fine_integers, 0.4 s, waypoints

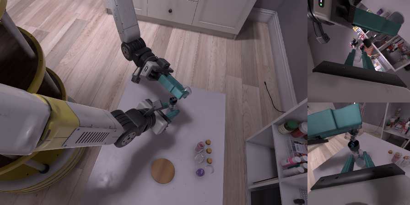R 742 124 123, 48 68 -55, 82 -58 0, 34. L 759 124 230, 80 -60 1, 49 64 -59, 27. Camera 720 -218 698, -7 52 -85, 97 23 6
74219,12378,12324,-21622,-11220,-11687,3398,75934,12406,22961,96,16506,-9981,2734

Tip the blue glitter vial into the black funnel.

74254,12349,12340,-21622,-11217,-11689,3184,75373,12185,23099,1330,15359,-8973,2472
